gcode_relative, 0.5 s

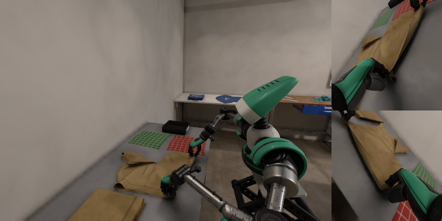R 421 -151 41, 0 1 -100, 97 26 0, 0, tips 15 43 122, 20 59 125, 4 59 126, -13 53 122, -28 55 110. L 521 209 37, 0 -1 -100, -63 78 -1, 0, tips 15 -50 120, 20 -62 126, 4 -49 123, -13 -52 122, -28 -54 109. Base. Camera 407 884 681, 20 -94 -29, -98 -20 -1

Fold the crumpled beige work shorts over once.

T1 G91 G1 X0.0 Y0.0 Z0.0 A0.0 B0.0 C0.0 S70.3
T1 M100 (thumb) -1.8 -52.5 7.6
T1 M100 (index) 0.4 39.4 2.6
T1 M100 (middle) -0.1 32.1 1.1
T1 M100 (ring) 1.1 28.8 -1.8
T1 M100 (little) 1.3 30.3 -3.0
T2 G91 G1 X0.0 Y0.0 Z0.0 A0.0 B0.0 C0.0 S71.7
T2 M100 (thumb) -1.5 52.2 7.3
T2 M100 (index) -0.1 -40.0 3.1
T2 M100 (middle) 0.4 -34.4 0.9
T2 M100 (ring) 1.0 -29.8 -1.8
T2 M100 (little) 1.9 -30.5 -2.8
